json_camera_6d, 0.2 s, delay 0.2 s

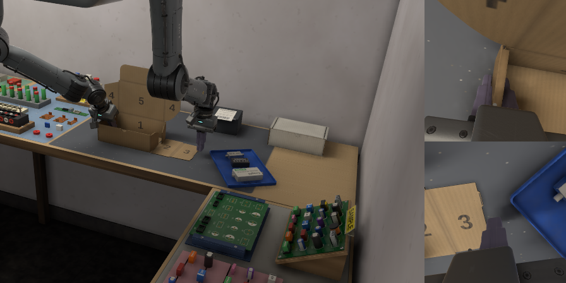R -43 19 1607, -9 90 42, 95 21 -25, 0. L -394 -59 1727, 10 54 83, 95 21 -25, 13. Base. Camera 736, 9 -90 -42
{"right": {"position": [-0.043, 0.019, 1.607], "rotation": [0.310, -0.379, 0.872, 0.947, 0.209, -0.245], "gripper": 0.000}, "left": {"position": [-0.394, -0.059, 1.727], "rotation": [0.308, -0.815, 0.491, 0.946, 0.206, -0.251], "gripper": 0.013}, "base": [0.000, 0.000, 0.000]}

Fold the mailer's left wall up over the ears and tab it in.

{"right": {"position": [-0.044, 0.039, 1.615], "rotation": [0.310, -0.383, 0.870, 0.947, 0.207, -0.247], "gripper": 0.000}, "left": {"position": [-0.396, -0.053, 1.730], "rotation": [0.305, -0.828, 0.470, 0.946, 0.205, -0.252], "gripper": 0.000}, "base": [0.000, 0.000, 0.000]}
